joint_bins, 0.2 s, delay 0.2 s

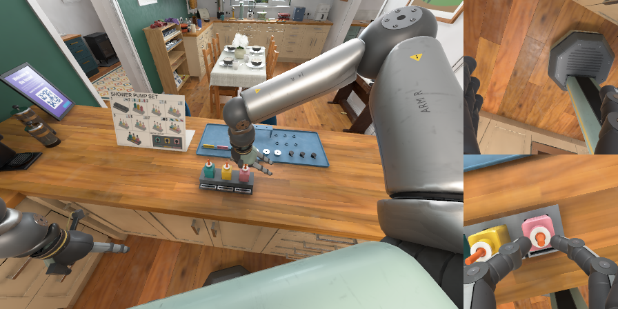R joints 117 22 -123 118 -71 -2 -61, 505 -157 1086, 24 -19 -95, -48 -88 5, 20, tips 0 -19 145, 23 100 132, 0 18 146, -23 102 129. L joints 125 85 -134 143 -82 -6 -124, 299 362 1038, 0 0 -100, 0 -100 0, 126, tips 0 76 145, 23 -74 147, 0 -74 147, -23 -74 147. Torso joints 864. Base. Camera 132 -15 1588, 65 -15 -75, -22 -98 0

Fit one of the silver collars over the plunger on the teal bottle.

134 129 132 128 124 135 126 41 128 128 128 128 128 128 128 128 128 128 128 128 128 128 128 128 128 128 128 255 128 128 128 128 128 128 128 128 128 128 128 128 128 128 128 128
